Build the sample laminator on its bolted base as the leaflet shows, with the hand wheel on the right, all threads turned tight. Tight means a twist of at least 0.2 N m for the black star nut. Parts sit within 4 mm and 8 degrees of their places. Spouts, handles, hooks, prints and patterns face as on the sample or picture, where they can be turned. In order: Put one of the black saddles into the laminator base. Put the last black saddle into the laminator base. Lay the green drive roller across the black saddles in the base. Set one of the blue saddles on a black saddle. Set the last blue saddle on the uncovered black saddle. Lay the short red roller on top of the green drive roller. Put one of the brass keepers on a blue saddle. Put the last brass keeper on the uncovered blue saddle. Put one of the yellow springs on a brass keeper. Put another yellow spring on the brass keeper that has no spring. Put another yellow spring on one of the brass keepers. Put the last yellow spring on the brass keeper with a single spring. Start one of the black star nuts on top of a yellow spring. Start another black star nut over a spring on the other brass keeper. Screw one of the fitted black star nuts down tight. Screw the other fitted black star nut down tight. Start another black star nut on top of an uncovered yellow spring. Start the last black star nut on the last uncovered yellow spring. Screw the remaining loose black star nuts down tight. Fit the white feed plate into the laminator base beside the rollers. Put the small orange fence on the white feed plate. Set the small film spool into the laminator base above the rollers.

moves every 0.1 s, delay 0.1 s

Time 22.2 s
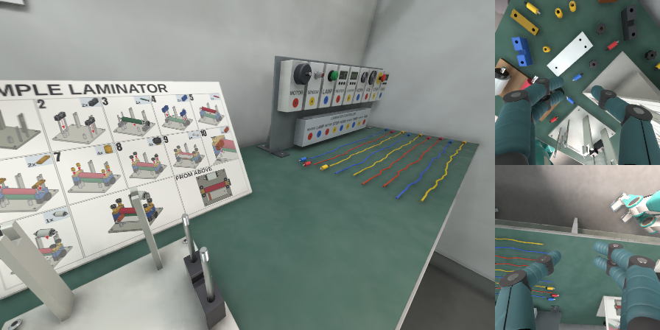C526 R598514294499600501429500429045t500468646i512530646m488530646e636456229 L391520282493600501527501596037t500528646i512473647m488473647e365450214 E500526

L473502540501489502500
L478502548501490502500e504517541
L481503551500490502500
L483503552501489502500
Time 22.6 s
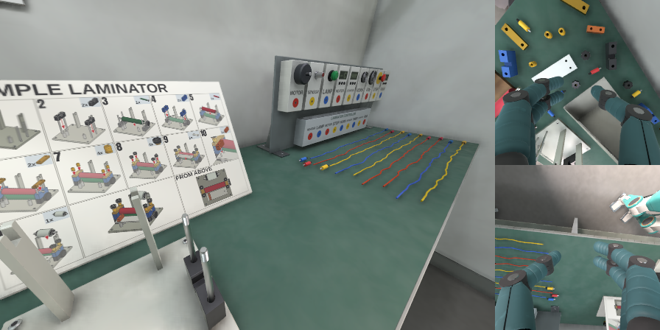C526 R598514294499600501429500429045t500468646i512530646m488530646e636456229 L379520300491600500511501599037t500528646i512473647m488473647e366456225 E500526

L484506549501489502500
L485509544501491502500
L489518533500493502500
L493526522501495502500
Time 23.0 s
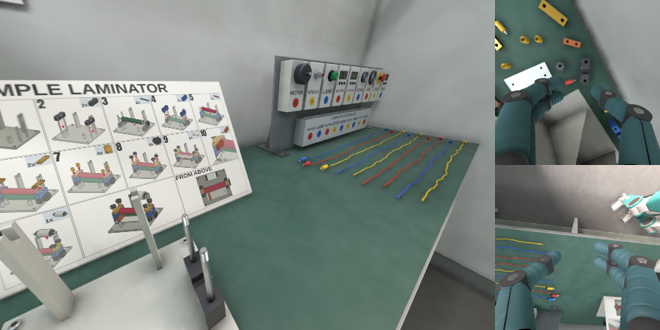C526 R598514294499600501429500429045t500468646i512530646m488530646e636456229 L372524320489599499496501600037t500528646i512473647m488473647e372464244 E500526

L497536511501498501500
L499541504
L500540500
L500534500
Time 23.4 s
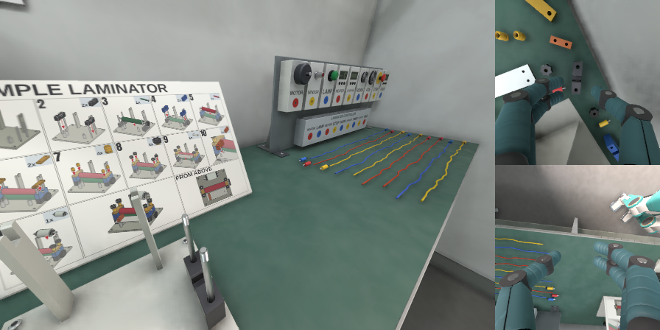C526 R598514294499600501429500429045t500468646i512530646m488530646e636456229 L371539324488599499493501600037t500528646i512473647m488473647e375471251 E500526

L501524500
L500515500
L500507499
hold
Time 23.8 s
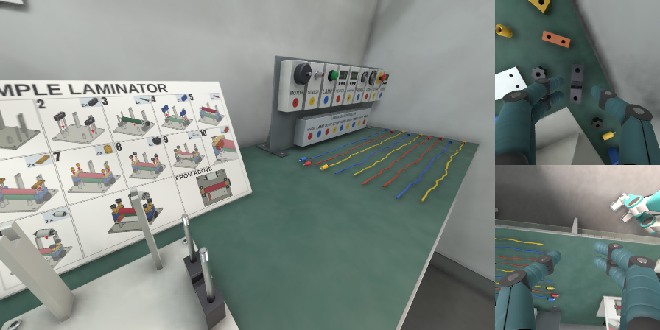C526 R598514294499600501429500429045t500468646i512530646m488530646e636456229 L371549325488599499493500600037t500528646i512473647m488473647e375476252 E500526

hold
hold
L502507500500501500500
L504514500
L505522500500501500500
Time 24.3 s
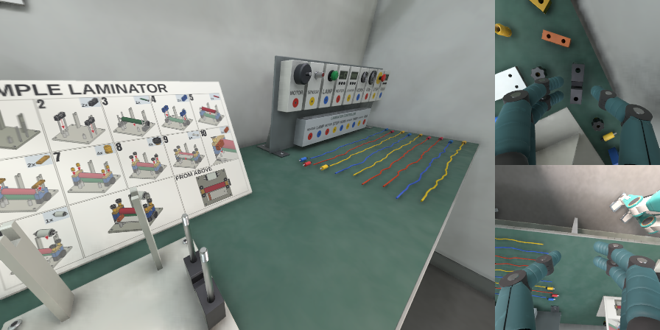C526 R598514294499600501429500429045t500468646i512530646m488530646e636456229 L371550324488599499494500600037t500528646i512473647m488473647e375477252 E500526

L504525500500501500500t500496500i500505500m500504500
L502520500t500495500m500505500
L501512500t500495500i500505500m500505500
L500505500t500495500i500505500m500505500
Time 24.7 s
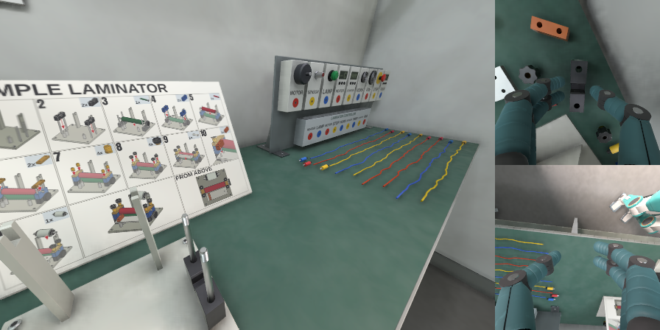C526 R598514294499600501429500429045t500468646i512530646m488530646e636456229 L373559324488599499495500600032t500525646i512476647m488475647e376481253 E500526

L500502500t500495500i500505500m500505500
L500501500t500495500i500505500m500505500
L500501500t500495500i500505500m500505500
L500501500t500495500i500505500m500505500
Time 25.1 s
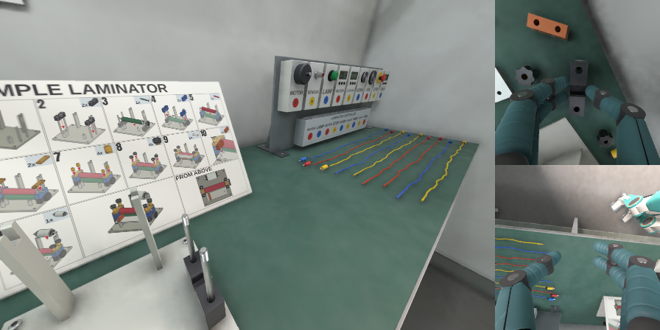C526 R598514294499600501429500429045t500468646i512530646m488530646e636456229 L373561324488599499495500600021t500519646i512481647m488481647e377482253 E500526

Lt500499500i500501500m500501500
Lt500494497i500504498m500504498
Lt500488495i500509497m500508497
Lt500484493i500512495m500512495
Lt500486494m500511496
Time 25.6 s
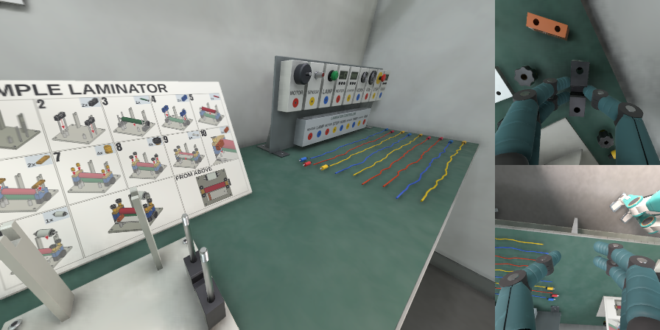C526 R598514294499600501429500429045t500468646i512530646m488530646e636456229 L373561324488599499495500600015t500516645i512484647m488484646e377482253 E500526

L500497500t500486494m500511496
L500492500
L500483501
L500473501
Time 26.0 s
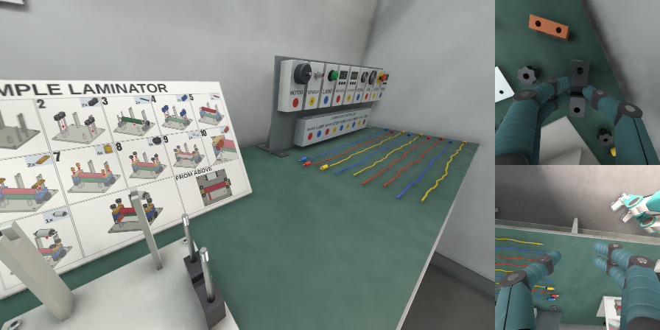C526 R598514294499600501429500429045t500468646i512530646m488530646e636456229 L373559324488599499495500600014t500516645i512484646m488484646e376482253 E500526

L500463500
L500457500
L501455499500499500500
L502456495500498499500
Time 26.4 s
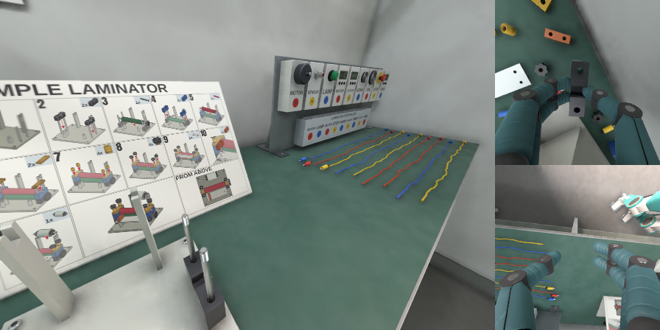C526 R598514294499600501429500429045t500468646i512530646m488530646e636456229 L373542324488599500495500600014t500516645i512484646m488484646e375475251 E500526

L504462486500494499500
L507469475500488499500e490477480
L511476465500483499500e487479471
L514481456500480498500e486481465
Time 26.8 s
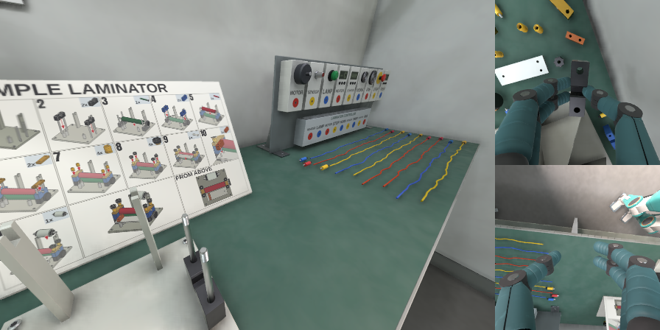C526 R598514294499600501429500429045t500468646i512530646m488530646e636456229 L375527316489599499482499598014t500516645i512484646m488484646e372466245 E500526

L515485451500478498500e487480459
L516485450501477498500
L517487452500476498500
L520487457500476498500
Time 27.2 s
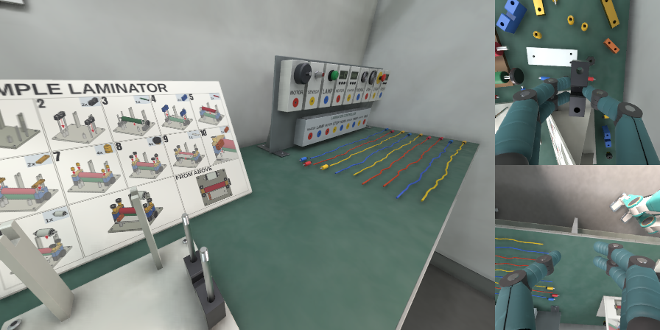C526 R598514294499600501429500429045t500468646i512530646m488530646e636456229 L382520295492600497451499587014t500516645i512484646m488484646e366457228 E500526

L526487469501477498500
L533487484501477498500
L540488500501476498500
L546489512501476498500
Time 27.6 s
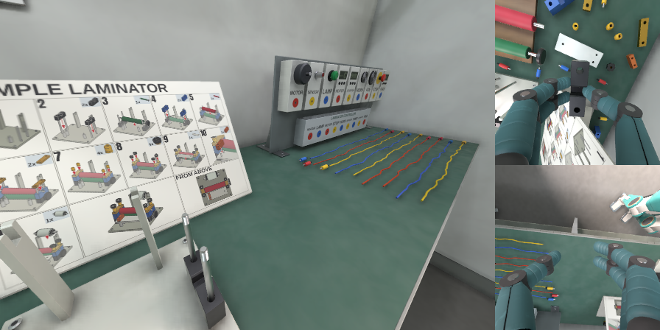C526 R598514294499600501429500429045t500468646i512530646m488530646e636456229 L394515284496600496424499565014t500516645i512484646m488484646e365451218 E500526

L550488519501477498500
L551488520501477498500
L551489520502476499500e514506543
L550489520502476499500e518504543
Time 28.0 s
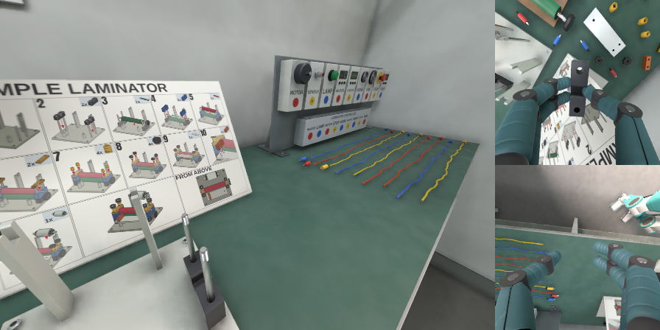C526 R598514294499600501429500429045t500468646i512530646m488530646e636456229 L416510291499600497406500535014t500516645i512484646m488484646e368456233 E500526

L546493518502478499500e520504540
L540500516502481499500e519504533
L530510511501486499500
L518517507501492500500
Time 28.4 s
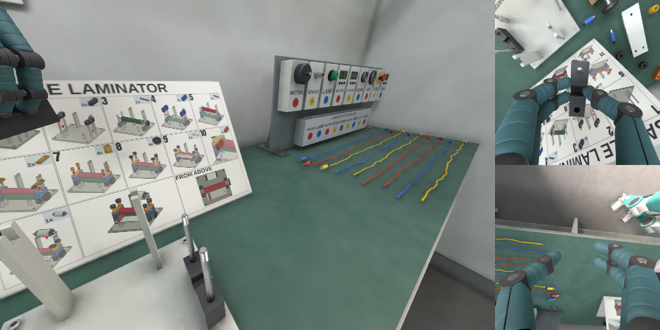C526 R598514294499600501429500429045t500468646i512530646m488530646e636456229 L434508298500600500400500505014t500516645i512484646m488484646e376458250 E500526

L508520503500496500500
L502516501
L500510500
hold
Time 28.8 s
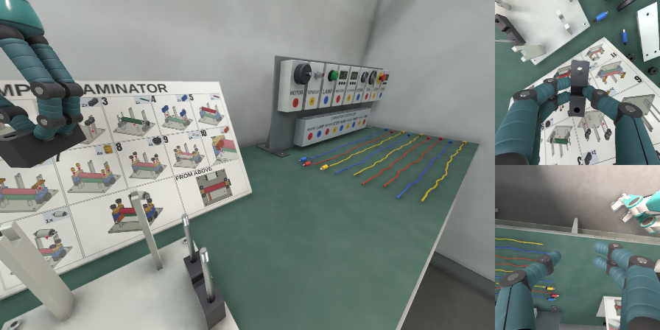C526 R598514294499600501429500429045t500468646i512530646m488530646e636456229 L438516300500600500400500500014t500516645i512484646m488484646e379461255 E500526

hold
hold
B499499503
B497496512
B493493525
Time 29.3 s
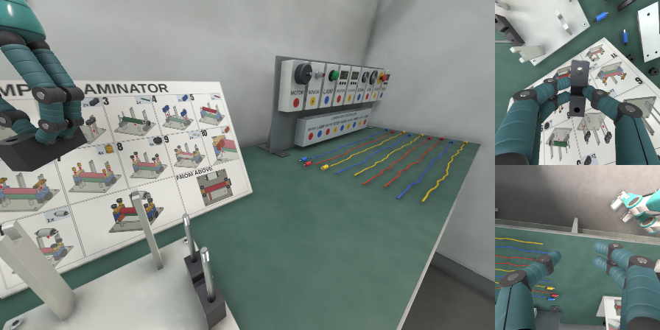C526 R598514294499600501429500429045t500468646i512530646m488530646e636456229 L438516300500600500400500500014t500516645i512484646m488484646e379461255 E500526

B489489538
B486485549
B484481559
B482479567
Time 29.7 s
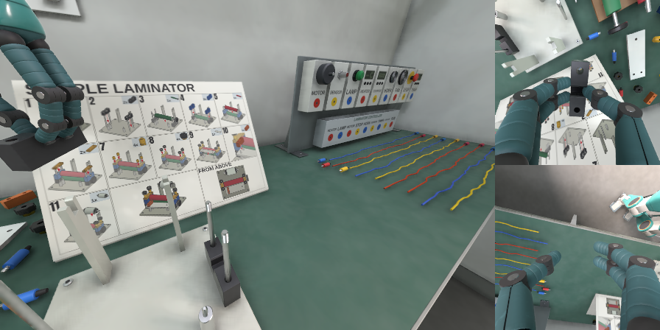C526 R598514294499600501429500429045t500468646i512530646m488530646e636456227 L438516300500600500400500500014t500516645i512484646m488484646e379461258 E500526

B481477572
B480477574
B480477575
B480477573
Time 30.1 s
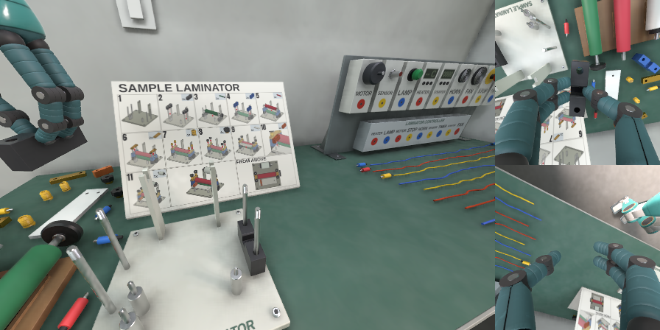C526 R598514294499600501429500429045t500468646i512530646m488530646e636456227 L438516300500600500400500500014t500516645i512484646m488484646e379461259 E500526

B482478569
B484481562
B486484553
B488487542
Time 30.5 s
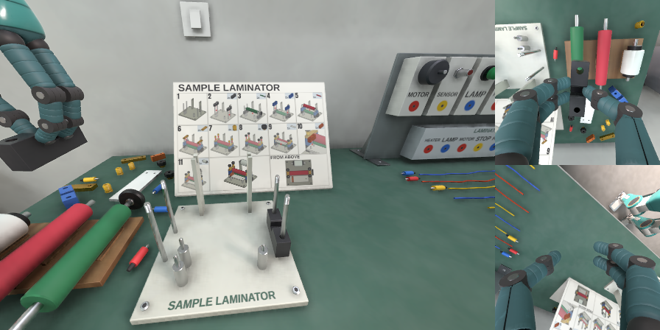C526 R598514294499600501429500429045t500468646i512530646m488530646e636456228 L438516300500600500400500500014t500516645i512484646m488484646e379461258 E500526

B491491530
B495495518
hold
hold
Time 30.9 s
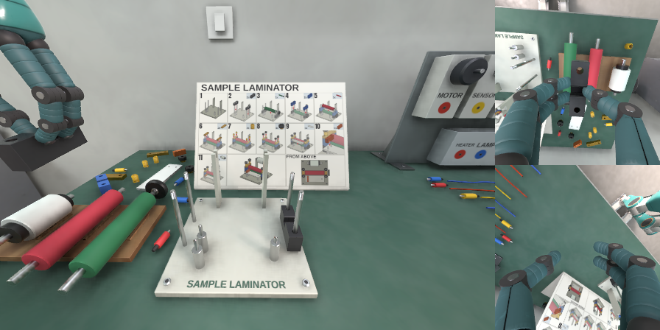C526 R598514294499600501429500429045t500468646i512530646m488530646e636456229 L438516300500600500400500500014t500516645i512484646m488484646e378461255 E500526

hold
hold
hold
L506501501
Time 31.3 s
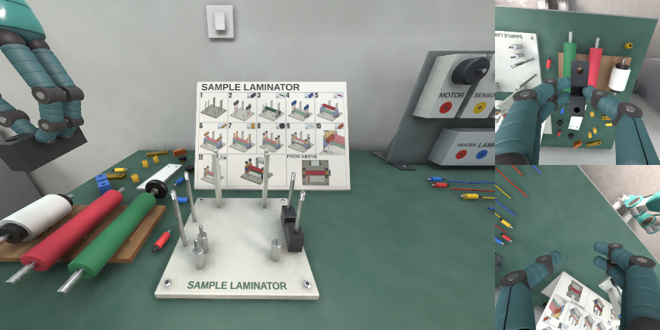C526 R598514294499600501429500429045t500468646i512530646m488530646e636456229 L438516300500600500400500500014t500516645i512484646m488484646e379461254 E500526

L514504503499500500500
L527508506497500500500
L539510508496500500500
L548512510496500500500
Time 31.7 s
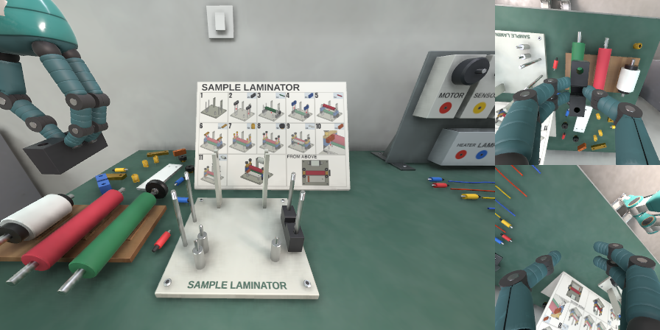C526 R598514294499600501429500429045t500468646i512530646m488530646e636456229 L446519302500600497400500500014t500516645i512484646m488484646e383463260 E500526

L552513510496500500500
L550513510496500500500
L543511509496500500500
L531508506497500500500
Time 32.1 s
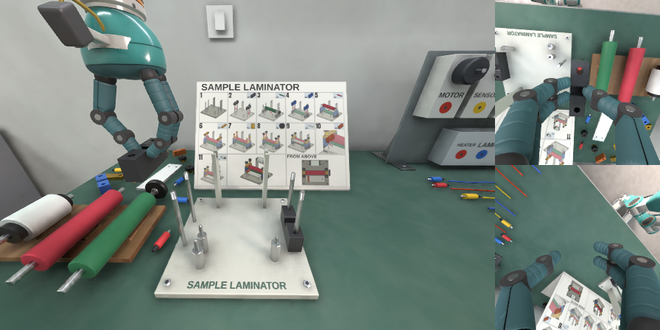C526 R598514294499600501429500429045t500468646i512530646m488530646e636456229 L468524306499600490400499500014t500516645i512484646m488484646e400468275 E500526

L519505504
L509502502
hold
hold
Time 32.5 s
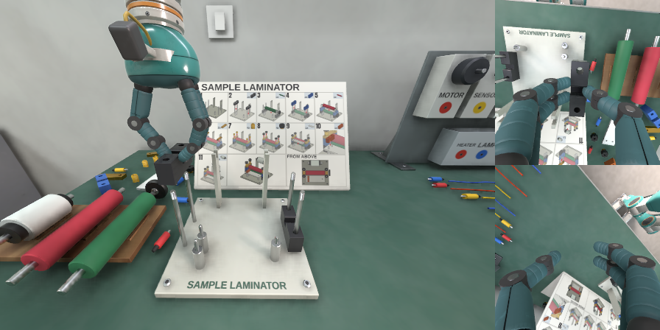C526 R598514294499600501429500429045t500468646i512530646m488530646e636456229 L475526307499599488400499500014t500516645i512484646m488484646e409471280 E500526

hold
L499504499499500499500
L499507498499500498500
L500510498
L500511499
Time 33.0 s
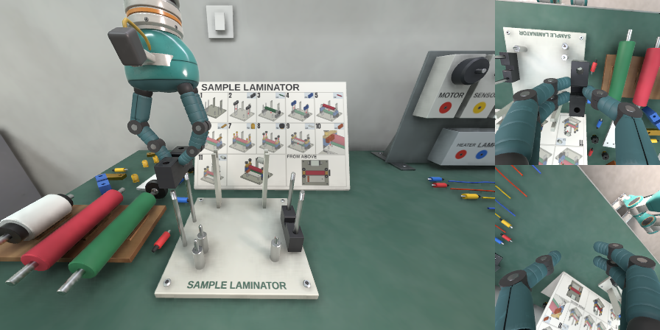C526 R598514294499600501429500429045t500468646i512530646m488530646e636456229 L475528307501599487400501500014t500516645i512484646m488484646e408472279 E500526

L500513499
L500512499
L500509500
L500506500
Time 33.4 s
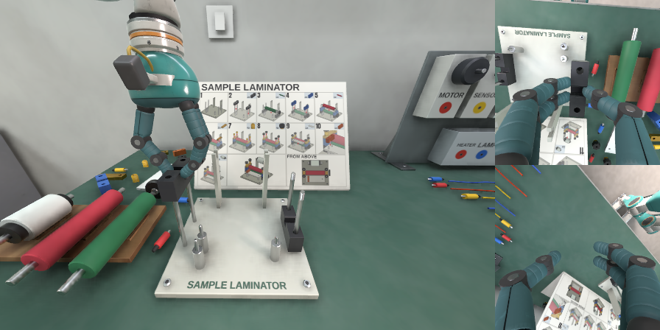C526 R598514294499600501429500429045t500468646i512530646m488530646e636456229 L475533306501599487400501500014t500516645i512484646m488484646e408474279 E500526

L500505500
hold
hold
hold
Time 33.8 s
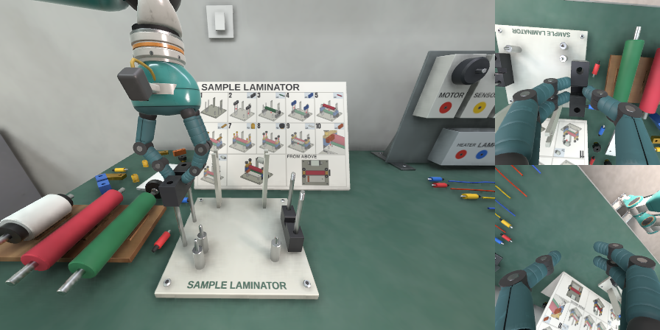C526 R598514294499600501429500429045t500468646i512530646m488530646e636456229 L475535307501599488400501500014t500516645i512484646m488484646e408475279 E500526

L500506500
L500514500
L500523500
L500530500
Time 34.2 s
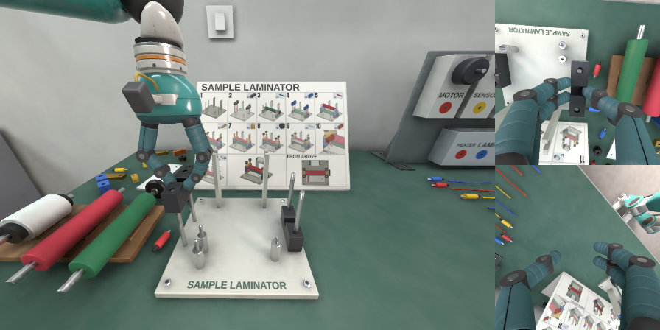C526 R598514294499600501429500429045t500468646i512530646m488530646e636456229 L475539307501599487400501500014t500516645i512484646m488484646e408477279 E500526

L500534499
L500534499
L500529499
L500523499
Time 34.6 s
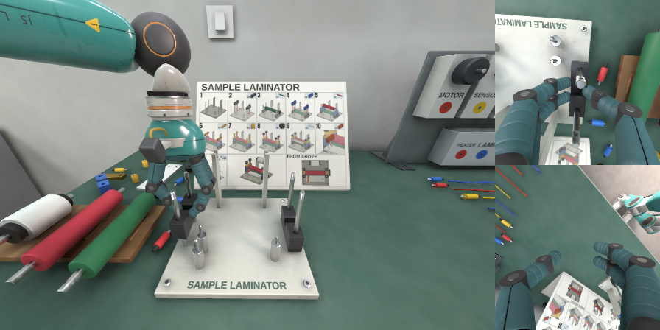C526 R598514294499600501429500429045t500468646i512530646m488530646e636456229 L475553307501599487400501500014t500516645i512484646m488484646e409484279 E500526

L500514499
L500507499
L500503499t500492497i500506498m500506498
Lt500503500i500497500m500497500
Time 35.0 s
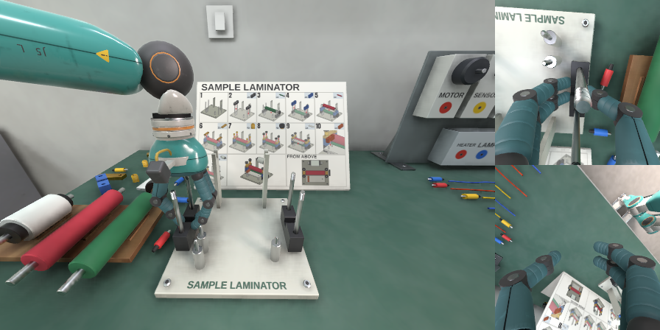C526 R598514294499600501429500429045t500468646i512530646m488530646e636456229 L475558307501599488400501500014t500516645i512484646m488484646e409488279 E500526

Lt500510501i500491501m500491501
L500501500t500511500i500490500m500491500
Lt500511500m500492500
Lt500505500i500496500m500496500
